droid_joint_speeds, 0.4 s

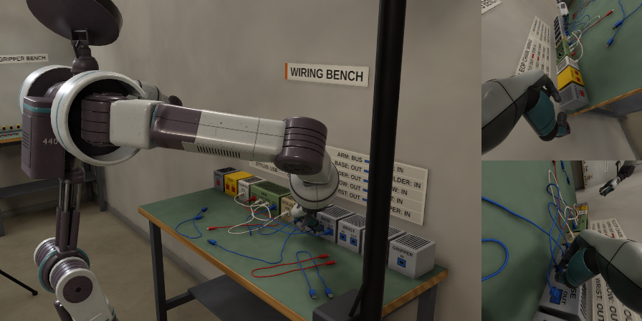R joints 92 50 -120 91 -15 3 40, 758 -216 54, 67 0 -74, 1 100 1, 2, tips 22 43 153, 24 74 155, 9 55 80. L joints 109 64 -124 66 -30 47 71, 760 582 205, 37 10 -92, -28 96 -1, 15, tips 24 -34 133, 26 -83 135, 9 -54 93. Torso joints 557. Base. Camera -370 -1276 739, 58 77 -27, 80 -60 -2

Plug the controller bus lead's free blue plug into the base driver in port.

[0.00, 0.00, 0.00, 0.00, 0.00, 0.00, 0.00, 1.00, 0.002, 0.018, -0.006, 0.004, -0.016, -0.005, 0.000, 0.000, 0.000, 0.00, 0.00, 0.00, 0.00, 0.00, 0.00, 0.00, 0.88, 0.000, 0.000, 0.000, 0.000, 0.000, 0.000, 0.000, 0.000, 0.000, 0.000, 0.000, 0.000, 0.000]
